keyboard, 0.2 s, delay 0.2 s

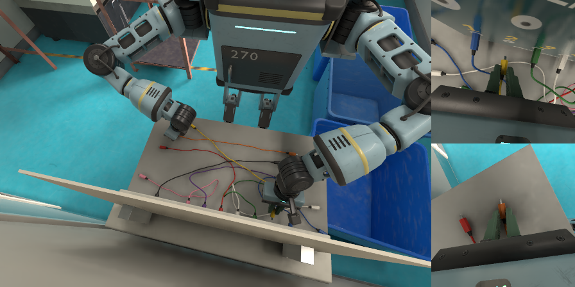R -218 750 422, -43 88 22, 45 -1 89, 13. L 170 685 84, -7 95 -30, -98 0 21, 13. Base. Camera 765, -3 90 44, 100 3 0

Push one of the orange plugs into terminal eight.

R> x12 L> a1 s7 x13
